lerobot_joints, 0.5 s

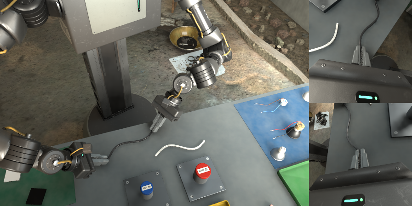R joints 58 62 -85 107 -42 11 -137, 437 -250 756, 5 68 -73, 100 -7 0, 4. L joints 36 20 -54 111 -66 -34 -117, 418 -28 756, 15 -67 -73, -98 -21 0, 4. Torso joints 672. Base. Camera 807 -285 1522, -51 33 -79, 53 85 2
{"right_j1.pos": 57.9, "right_j2.pos": 61.7, "right_j3.pos": -84.6, "right_j4.pos": 107.3, "right_j5.pos": -41.9, "right_j6.pos": 10.8, "right_j7.pos": -137.2, "right_grip.pos": 4, "left_j1.pos": 35.8, "left_j2.pos": 20.2, "left_j3.pos": -54.1, "left_j4.pos": 111.2, "left_j5.pos": -66.2, "left_j6.pos": -34.4, "left_j7.pos": -117.1, "left_grip.pos": 4, "t1.pos": 672.0, "forward.pos": 0.0, "left.pos": 0.0, "turn_left.pos": 0.0}

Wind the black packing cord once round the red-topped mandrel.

{"right_j1.pos": 61.1, "right_j2.pos": 63.8, "right_j3.pos": -82.0, "right_j4.pos": 112.7, "right_j5.pos": -44.1, "right_j6.pos": 8.9, "right_j7.pos": -129.6, "right_grip.pos": 0, "left_j1.pos": 42.9, "left_j2.pos": 21.6, "left_j3.pos": -55.7, "left_j4.pos": 116.6, "left_j5.pos": -70.6, "left_j6.pos": -32.8, "left_j7.pos": -104.1, "left_grip.pos": 0, "t1.pos": 671.4, "forward.pos": 0.0, "left.pos": 0.0, "turn_left.pos": 0.0}
